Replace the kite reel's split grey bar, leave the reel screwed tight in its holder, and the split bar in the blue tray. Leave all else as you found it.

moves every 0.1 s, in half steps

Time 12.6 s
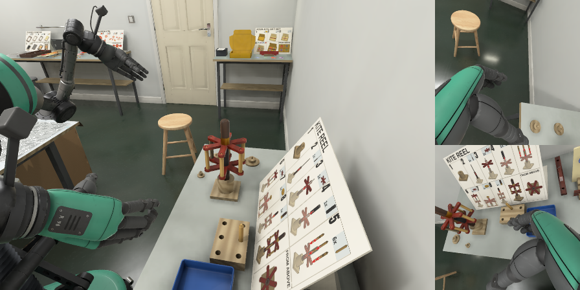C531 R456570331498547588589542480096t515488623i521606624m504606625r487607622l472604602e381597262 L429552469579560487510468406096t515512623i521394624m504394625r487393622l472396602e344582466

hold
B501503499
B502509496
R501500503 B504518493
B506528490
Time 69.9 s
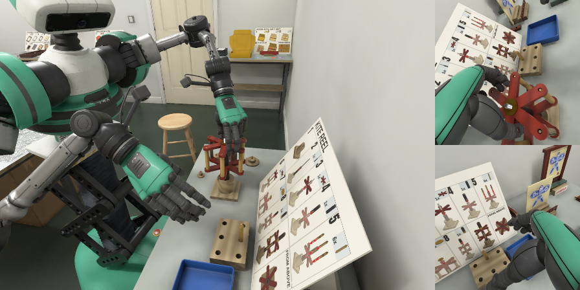C531 R484581346558575531548500412096t515488623i521606624m504606625r487607622l472604602e377594328 L504590403500600500466500594068t515494624i524410626m506411626r490460566l479461559e479525508

Lt500495500i500507500m500505500
Li500509500m500505500
Lt500496500i500504500m500501500
Lt500501500i500499500
Lt500495500i500501500m500503499r500500499l500500499
Lt500489500i500505500m500506499r500500497l500500497
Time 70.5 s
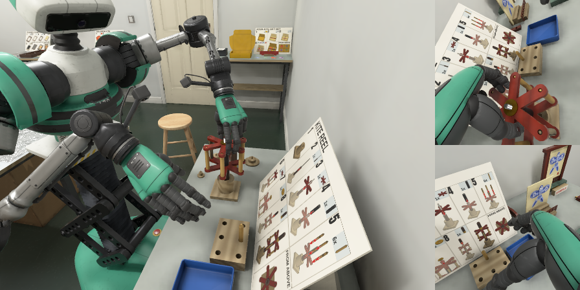C531 R484581346558575531548500412096t515488623i521606624m504606625r487607622l472604602e377594328 L504590403500600500466500594062t515492624i523415626m506415626r490460566l479461560e479525508

Lt501485499i500507500m500508499l501500497
Li500507499r500500497
Lt501486499i500508499m499508499r500500497l501499497
Lt500486498i500509499m499509498
Lm499509499r500500497l500500498
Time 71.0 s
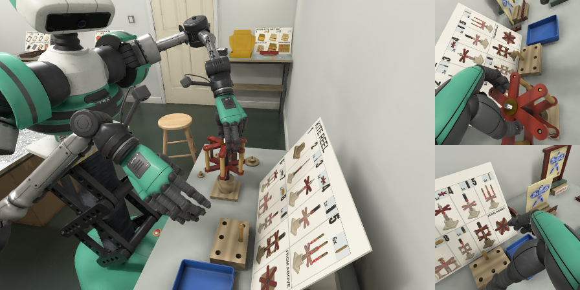C531 R484581346558575531548500412096t515488623i521606624m504606625r487607622l472604602e377594328 L504590403500600500466500594056t515489625i523418625m507417625r490460561l479460555e479525508

Lt500485499r500500497l500500498
hold
L500498500500502500500t501484499r499499498l500499498
hold
L500494500
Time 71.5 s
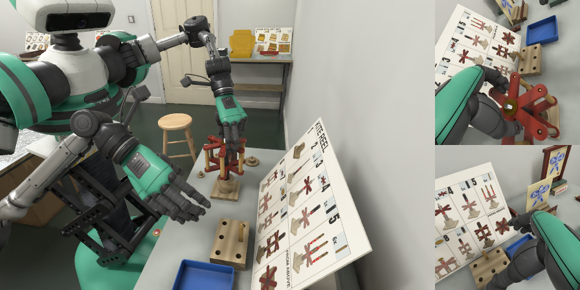C531 R484581346558575531548500412096t515488623i521606624m504606625r487607622l472604602e377594328 L504590403500600500467500594055t515489625i523419625m507418625r490459558l479460552e479525508

L500490500t501484498r500499498l500499499
L500484500
L500478500
L500470500m498509498r500498499
L500464500
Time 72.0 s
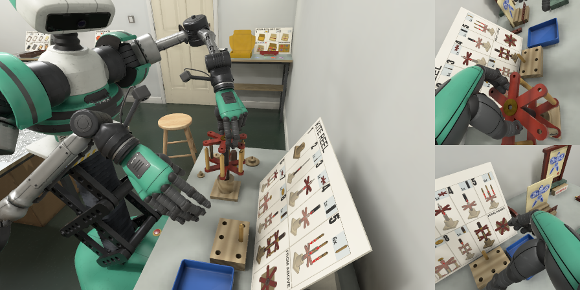C531 R484581346558575531548500412096t515488623i521606624m504606625r487607622l472604602e377594328 L504585403500600500467500594055t515488625i522419625m507418625r490458556l478459551e478524508

L500466500
L500476500
L500484500
hold
hold
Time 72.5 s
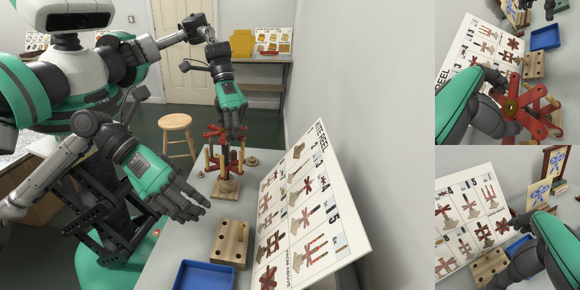C531 R484581346558575531548500412096t515488623i521606624m504606625r487607622l472604602e377594328 L504579403500600500467500594055t515489625i522419625m507418625r490457556l478459551e478523509

hold
hold
Ri498500500m500487500r500495501
Ri496500500m500461491r500472499l501485506
Ri495500500m501444468r501440477l505454502
Rm502456454r502443452l507438477
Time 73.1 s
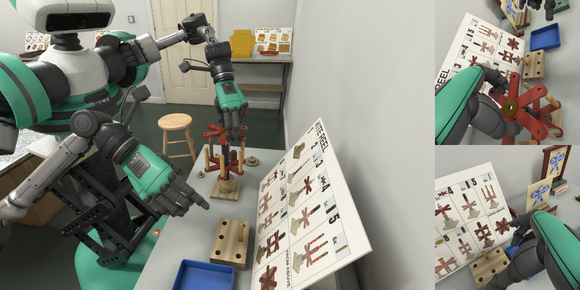C531 R484581346558575531548500412077t515488623i517605624m505554604r485556609l473569608e377594328 L504579403500600500467500594055t515489625i522419625m507418625r490457556l478459551e478523509

Ri498500500m502479461r505469449l506455454 Li502508500m498508499
Rm501495481r502494470l504484459
Rr500500493
Rr500500498l501500497
R500500504t500504501i500496501m500500499r500500498l501500498 L500498504
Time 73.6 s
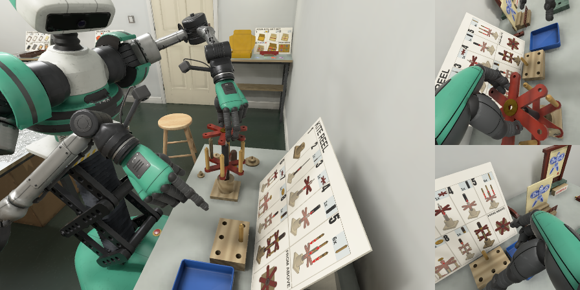C531 R484581346558575531548500412072t515488623i515605624m506543575r490540568l479538562e377594328 L504579403500600500467500594055t515489625i523419626m507418626r490457556l478459551e478523508

R498500513t500510502i500490502 L503498512500502500500
R499500529t500512501i500489501 L509498525500504500500e492498521
R501502551t500513500i500487500 L518500545500508500500
R503504573t500510500i500489500e527494502 L524498562500510500500
R503506592t500511500i500488500e540480489 L529500578500510500500
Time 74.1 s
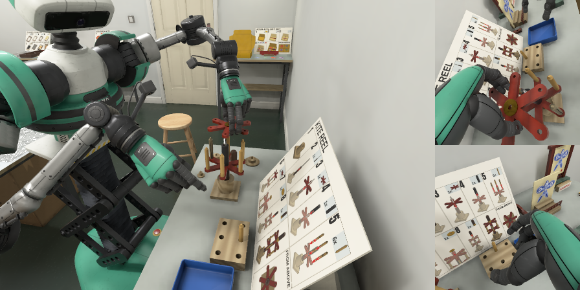C531 R484582359558575531548500412044t515506625i515586625m506544574r490540566l479539560e381594330 L508579414500600500472500596055t515489625i523419626m507418626r490457556l478459551e475525516

R503504599500498500500t500512500i500488500e553472486 L533498583500512500500
R502506602t500511500i500488500e564472493 L532500586500514500500
R501506605t500510500i500488500e576458493 L534498585500514500500
R501506605t500509500i500495500e585446497 L534498585502512499500
R502508602t500508500i500495500e591448510 L531500582503512501500
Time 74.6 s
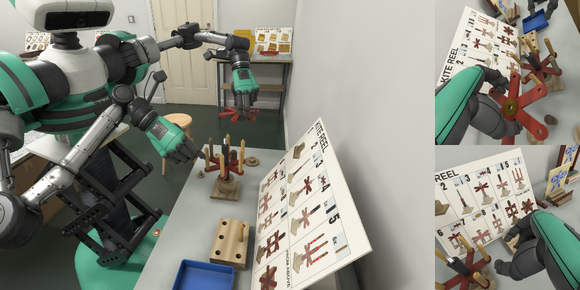C531 R484583383558575531548499412021t515521625i516570626m506543574r490540566l479539560e399584328 L516579435501600500483500598055t515489625i523419626m507418626r490457556l478459551e468532530

R502508602t501507498i501489498m500500499r500500499l500500499e594456527 L527498575501512502500
R500506599t500500499i500499500m500500501e588466540 L523498561500510500500
R500504587t500505499i500495499m500500501e575474545 L516498542500506500500
R500504568t501519495i502484494m500500498r500501498l500501498e557476540 L509498523
R499502545501498502500t499500501i499502501m500500499r500500501l500501500e537480526 L502500508
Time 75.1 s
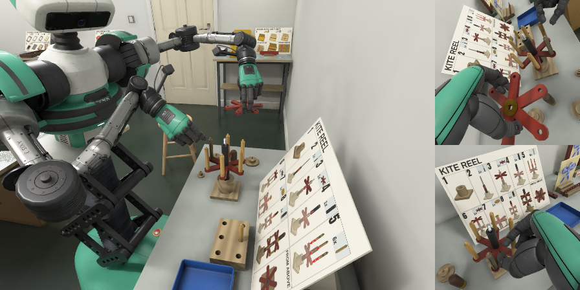C531 R485585409558575531548499412000t516536622i517555622m506543573r490540565l479539558e420575338 L521579450500600500490500599055t515489625i523419626m507418626r490457556l478459551e465534535

R500500526t499494502l500500501e521486515
Ri498511503m500500501
Rm500500501
R500500500
hold
R503502501
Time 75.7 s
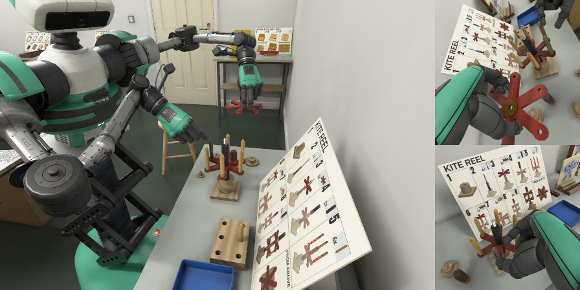C531 R485586411557575532548500413014t515526625i515567626m506543574r490540566l479539560e423573340 L521579450500600500490500599055t515489625i523419626m507418626r490457556l478459551e465534535

R506510499e501492497
R510518501497500499500t500502500i500499500e505486497
R514524503e509480499
R517526508i500499500e513476502
R517524508e514474503
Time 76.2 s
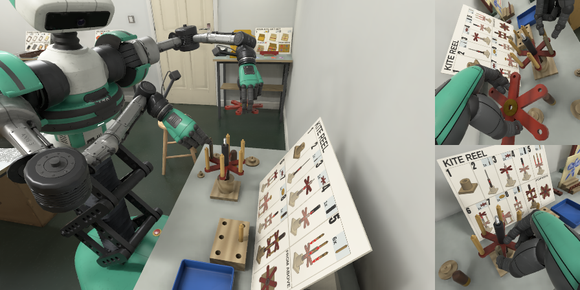C531 R489591412558576531548499412012t515528625i515566626m506543574r490540566l479539560e424570339 L521579450500600500490500599055t515489625i523419626m507418626r490457556l478459551e465534535

R514520508e514476503
R510514505e511480503
R507510503e507486503
hold
hold
